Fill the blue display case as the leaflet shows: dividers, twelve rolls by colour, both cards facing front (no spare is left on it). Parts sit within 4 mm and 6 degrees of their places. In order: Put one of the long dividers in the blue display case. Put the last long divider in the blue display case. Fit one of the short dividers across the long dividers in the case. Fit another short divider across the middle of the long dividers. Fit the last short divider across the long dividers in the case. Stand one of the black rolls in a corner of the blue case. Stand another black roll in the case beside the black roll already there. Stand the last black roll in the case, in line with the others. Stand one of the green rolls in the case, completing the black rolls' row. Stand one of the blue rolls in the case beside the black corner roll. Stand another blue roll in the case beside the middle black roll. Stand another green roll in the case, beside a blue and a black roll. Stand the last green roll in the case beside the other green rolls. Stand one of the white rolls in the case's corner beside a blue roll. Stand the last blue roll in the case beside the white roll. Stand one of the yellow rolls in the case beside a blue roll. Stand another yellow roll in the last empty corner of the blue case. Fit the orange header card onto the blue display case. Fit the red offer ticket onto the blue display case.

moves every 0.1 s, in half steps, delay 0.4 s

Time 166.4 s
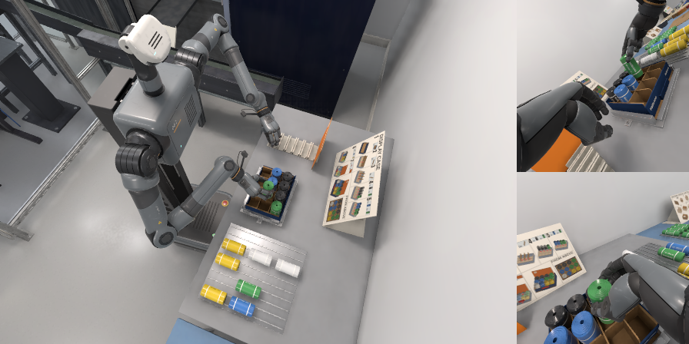C560 R514777390569567527537500407040t517519623i526575625m506576624r486542556e419747329 L520784454522590464453543577020t517471623i525435624m506435624r487460566e454695544

R499536497
R499544497e498500499
R498542499
R498532499t502526493i499487497m500487496
R498522499t501509499i500496500m500496499
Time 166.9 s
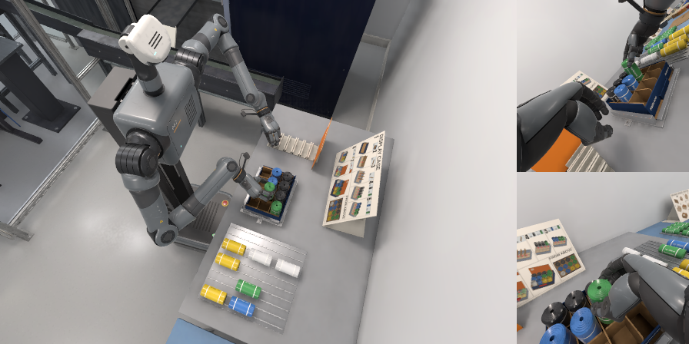C560 R515782391569568527536500407040t517519623i526575625m506576624r486542556e419748331 L520784454522590464453543577020t517471623i525435624m506435624r487460566e454695544

R498514499t500499500i500501500m500501500
Rt500499500i500501500m500501500
Rt500499500i500501500m500501500
hold
R500500500
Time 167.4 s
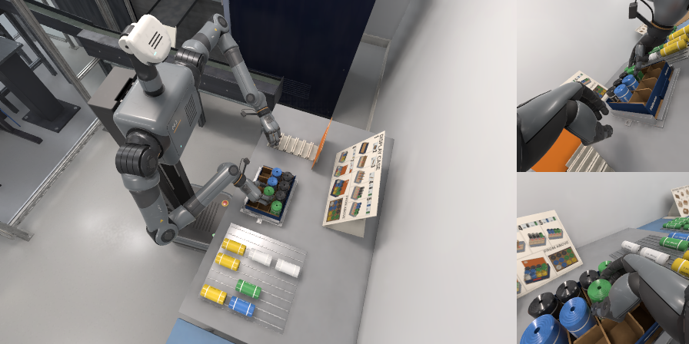C560 R515792390569568526536500407041t516518623i526576625m506576624r486542556e418749332 L520784454522590464453543577020t517471623i525435624m506435624r487460566e454695544

Rt501497500i500504500m500504500r500500501
R500502500t501496500r500499505
hold
R500496500t500499500i500501500m500499500r500499505
R500488500i500499500m500499500r500499505
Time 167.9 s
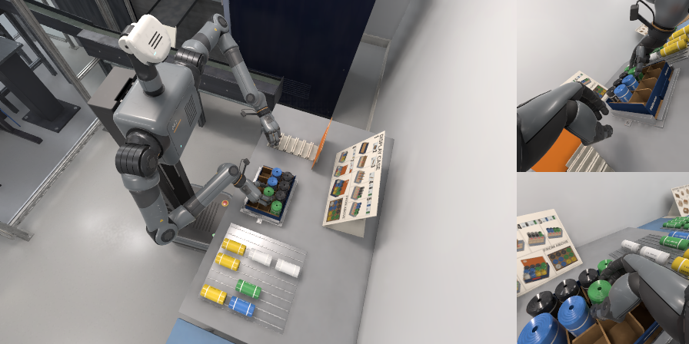C560 R515792390569568527536500407046t516516624i526578625m506578624r486542556e418749332 L520784454522590463453543577020t517471623i525435624m506435624r487460566e454695544

R499472497501496498500t500501500r500499505
R497460492498490495500
R495456485494482489500
R495460481489474485500r500500501
R493464475483472482500
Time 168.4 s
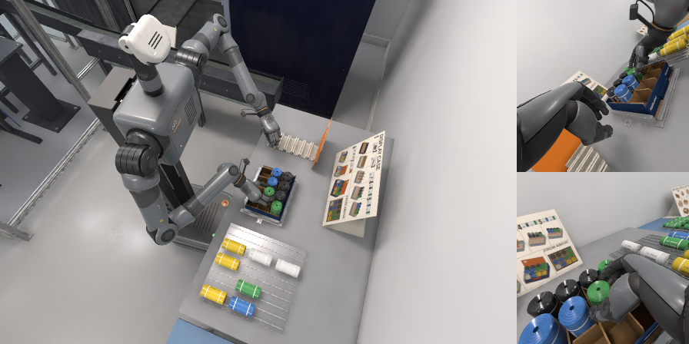C560 R515791391569568527536500407052t517512624i527581625m506580624r487541563e418749332 L520784454522590463453543577020t517471623i525435624m506435624r487460566e454695544

R492466471480472481500
R490468466477474482500
R489472463474476485500
R489476459471480486500
R486478455469482487500
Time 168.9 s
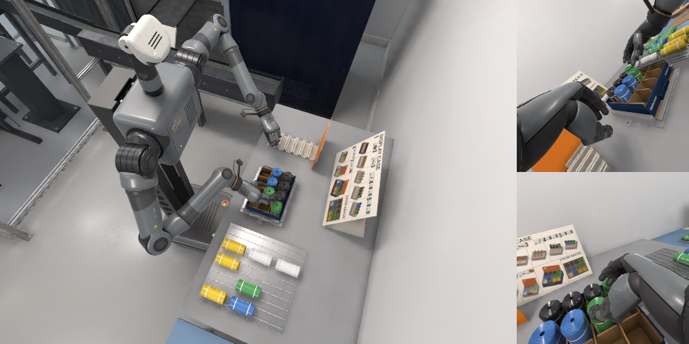C560 R514780387570563534552488416051t517513624i527580625m506580624r487540567e415741320 L520784454522590463453543577020t517471623i525435624m506435624r487460566e454696544

R485480453468482489500e486440460
R484484448467484491500e487438462
R486486445467486491500
R484488444466486493500
R482490443463486496500
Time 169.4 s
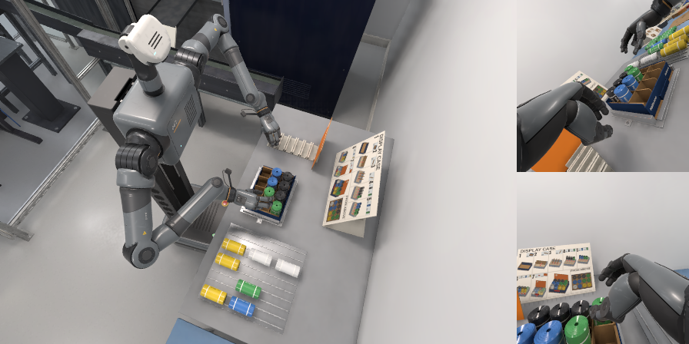C560 R511773376571562533565460436051t517513624i527580625m506580624r487540567e411727307 L520784454522590463453543577020t517471623i525435624m506435624r487460566e454696544

R481494440463488496500
R482496439465488496500
R483498437463488500500
R481500436462488502500
R481504436464488503500
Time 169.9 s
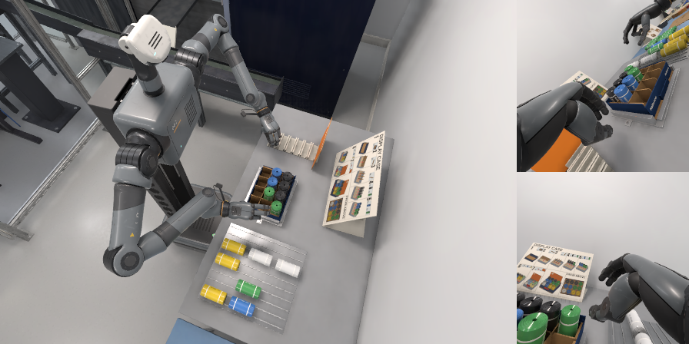C560 R507769361571566523569438463051t517513624i527580625m506580624r487540567e406709298 L520784454522590463453543577020t517471623i525435624m506435624r487460566e454695544

R481506436464488503500
R481508436464488503500
R483510437465488505500
R483510437465486507500
R483512437464486509500
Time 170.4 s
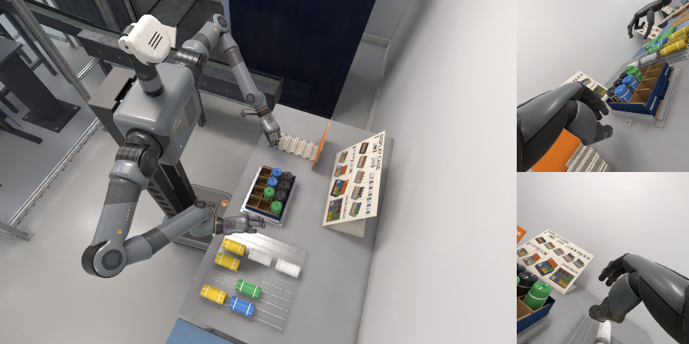C560 R502769343570571507572431495051t517513624i527580625m506580624r487540567e401693294 L520784454522590463453543577020t517471623i525435624m506435624r487460566e454695544

R484514439466486510500
R483516441468486511500
R482518443468484511500
R483520446468484511500
R485522446468482511500
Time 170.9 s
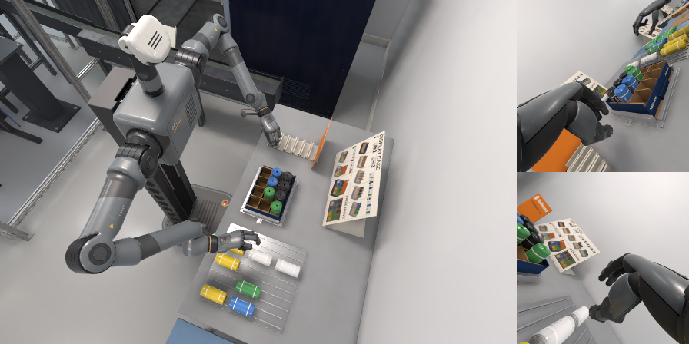C560 R496772325566575491574438527051t517513624i527580625m506580624r487540567e399680295 L520784454522590463453543577020t517471623i525435624m506435624r487460566e454695544

R485524451469480511500
R487524453471478512500
R489526457473476513500
R490526461474476511500
R490526466477474510500
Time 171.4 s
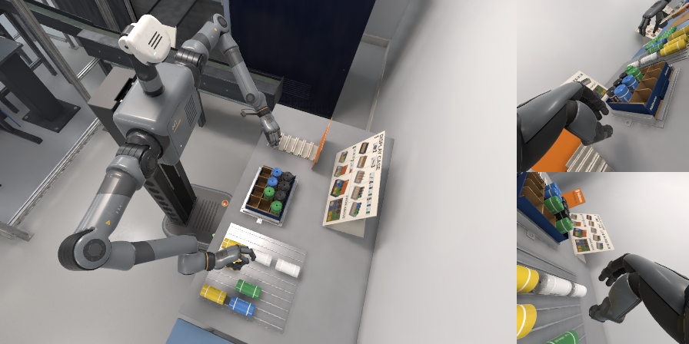C560 R492777309561576478572459555051t517513624i527580625m506580624r487540567e398675295 L520784454522590463453543577020t517471623i525435624m506435624r487460566e454695544

R491528468478470511500
R493530474481468510500
R495532481482468508500
R495532485486472507500
R497532490491478505500
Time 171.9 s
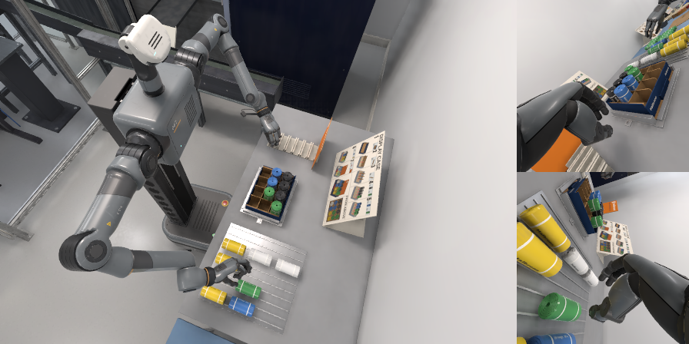C560 R489784298559576472559483579051t517513624i527580625m506580624r487540567e398677295 L520784454522590463453543577020t517471623i525435624m506435624r487460566e454695544

R499528497495488502500
R500520500
R500512500
R499508502
hold
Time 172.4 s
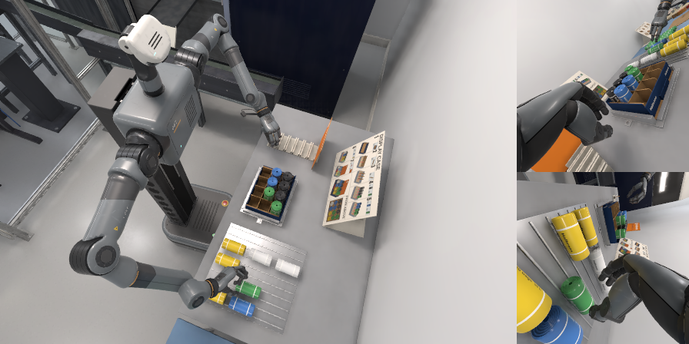C560 R487793293560577477536499593051t517513624i527580625m506580624r487540567e401684294 L520784454522590464453543577020t517471623i525435624m506435624r487460566e454695544

hold
R500500500
hold
R500502500
R498514504
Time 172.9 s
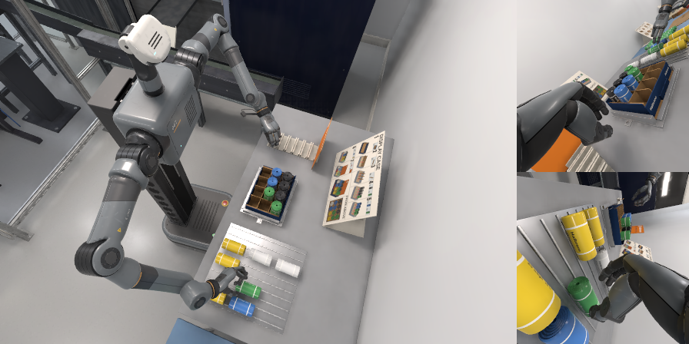C560 R487797293560577477535500594051t517513624i527580625m506580624r487540567e402688294 L520784454522590464453543577020t517471623i525435624m506435624r487460566e454695544

R500528506500498500500
R500538504
R499538502
R499534502
R500526500t500502500i500498500m500498500
R500516500t500505500
R500510500t500502500i500498500
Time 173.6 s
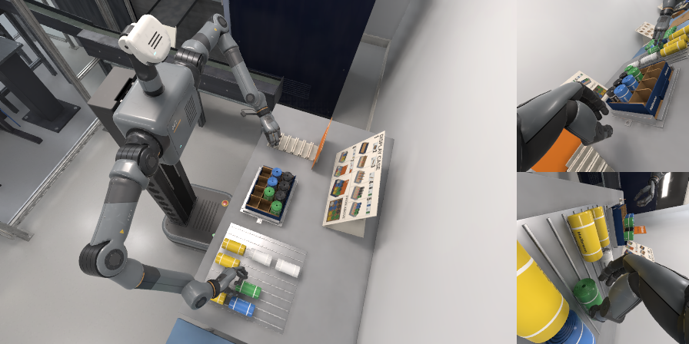C560 R487802293560577478534500594051t517513624i527580625m506580624r487540567e403692294 L520784454522590463453543577020t517471623i525435624m506435624r487460566e454695544

R500506500t500505500i500495500m500495500
R499504502
R500502500t499500500i500499500m500498500
Rt501513498i500494499m500496499r500500499
Rt502526494i499488498m500490497r500500497
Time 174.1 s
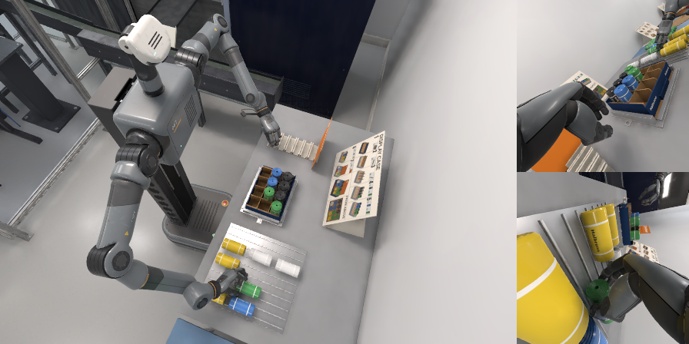C560 R487808293560577478534500594046t517516624i526579625m506579624r487540567e404698295 L520784454522590464453543577020t517471623i525435624m506435624r487460566e454695544

Rt504534490i499484496m500485495
R500500500t504532491r500500497
R500492500t504533490i498481496m500483495r500500497e508488497
R499480502r500500497e502480496
R501464503505504498500r500500497e488476497
R500454504511508494500e481468499
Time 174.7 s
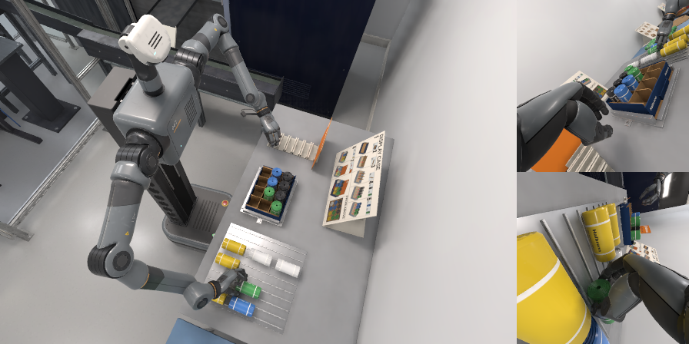C560 R487809293560577478534500594041t516519623i526576625m506576624r487540564e404698295 L520784454522590464453543577020t517471623i525435624m506435624r487460566e454695544

R502448512517514490500r500501497e478468500
R500450515523520486500e480472501
R501452518526524483500
R504454521526524483500t504534490r500501498
R504456528526522485500
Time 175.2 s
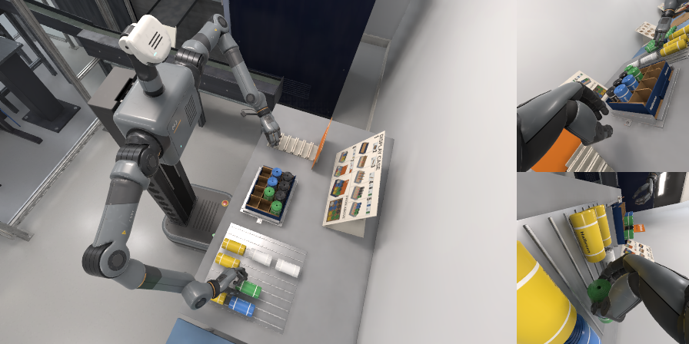C560 R487802294561576479537495593040t516519623i526576625m506575624r487540560e402693294 L520784454522591464453543577020t517471623i525435624m506435624r487460566e454695544

R504458532526520485500
R504460534526520485500
R505460536528522483500
R506464539529522486500
R507466542529520486500
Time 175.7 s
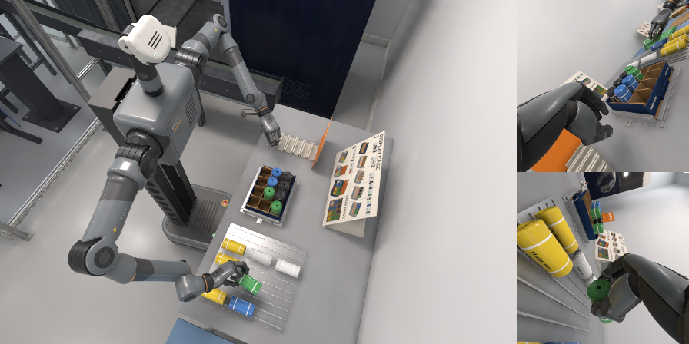C560 R488789300567572483553468579040t516519623i526576625m506575624r487542557e398686295 L520784454522590464453543577020t517471623i525435624m506435624r487460566e454695544

R508466544529520486500
R507468546531518489500
R508470549531518489500
R507472551531518489500
R507474551532516489500
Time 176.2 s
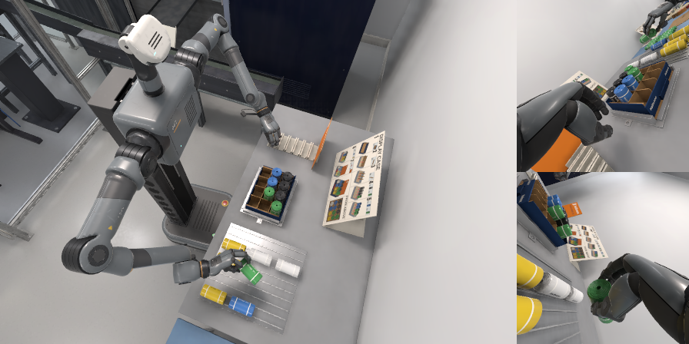C560 R490778310574566487561442554040t516519623i526576625m506575624r486542556e396683295 L520784454522590464453543577020t517471623i525435624m506435624r487460566e454695544

R509476551534516490500
R510478554534516490500
R510480554532516491500
R510482554533516492500e506538502
R510484554533516494500
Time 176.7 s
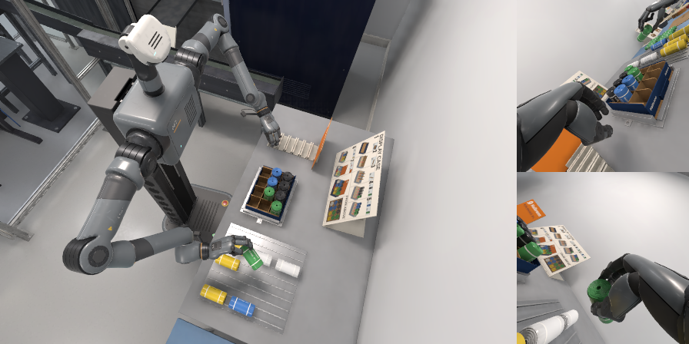C560 R492770323578562493561424523040t516519623i526576625m506575624r486542556e395686295 L520784454522590464453543577020t517471623i525435624m506435624r487460566e454695544

R510486554535514495500
R511488552535514495500
R511490552534516496500
R511492552535514499500t505534490r500501500
R514494551536514502500
